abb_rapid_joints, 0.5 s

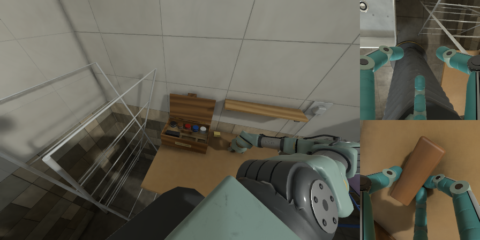R joints -51 66 17 104 -164 62 63, 236 -644 25, 22 -38 -90, -52 73 -44, 27, tips 0 -37 147, 9 9 145, -12 9 144. L joints 146 64 -102 128 -103 123 2, 332 298 516, 26 0 -97, 91 -34 24, 55, tips 0 35 147, 30 -18 147, -31 -18 147. Torso joints 496. Base. Head -38 42. Camera 89 -53 718, 58 -46 -67, -61 -79 0
T_ROB_R: MoveAbsJ [-51.5,66.4,16.6,103.8,-164.0,62.0,63.2], vmax, fine, tool0;
T_ROB_R: g_MoveTo 26.8;
T_ROB_R: Set_thumb [0.0,-36.8,146.6];
T_ROB_R: Set_index [8.6,8.8,144.8];
T_ROB_R: Set_middle [-12.1,9.1,143.7];
T_ROB_L: MoveAbsJ [146.2,64.4,-101.6,128.3,-103.1,123.3,1.6], vmax, fine, tool0;
T_ROB_L: g_MoveTo 54.6;
T_ROB_L: Set_thumb [0.0,35.2,146.7];
T_ROB_L: Set_index [30.2,-18.1,146.5];
T_ROB_L: Set_middle [-30.7,-17.9,146.7];
Set_torso [495.6];
Set_base [0.0,0.0,0.0];
Set_head [-37.9,42.1];

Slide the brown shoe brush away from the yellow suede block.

T_ROB_R: MoveAbsJ [-50.9,67.6,14.1,102.9,-164.1,60.3,65.7], vmax, fine, tool0;
T_ROB_R: g_MoveTo 11.9;
T_ROB_R: Set_thumb [0.0,-29.1,145.0];
T_ROB_R: Set_index [5.7,2.8,142.3];
T_ROB_R: Set_middle [-10.5,6.4,142.6];
T_ROB_L: MoveAbsJ [146.0,64.5,-101.6,128.5,-103.1,123.1,1.9], vmax, fine, tool0;
T_ROB_L: g_MoveTo 55.0;
T_ROB_L: Set_thumb [0.0,35.3,146.7];
T_ROB_L: Set_index [30.0,-18.1,146.5];
T_ROB_L: Set_middle [-31.0,-18.1,146.6];
Set_torso [497.2];
